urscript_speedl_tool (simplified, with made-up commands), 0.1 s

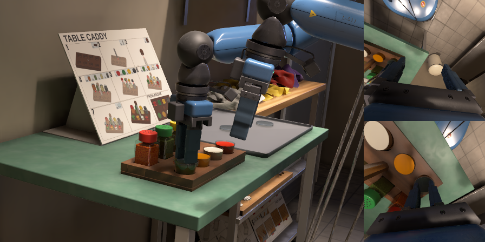R 38 359 1227, 0 100 0, 53 0 -85, 24. L 129 247 1061, -17 98 3, -20 0 -98, 94. Base. Camera 422, 2 23 97, 100 -8 0

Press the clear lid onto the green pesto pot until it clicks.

right: speedl(in_tool([0.000, 0.000, 0.000, 0.00, 0.00, 0.00]), a=5)
right: rq_move(190)
left: speedl(in_tool([0.000, 0.000, 0.000, 0.00, 0.00, 0.00]), a=5)
left: rq_move(0)
set_base([0.000, 0.000, 0.00])
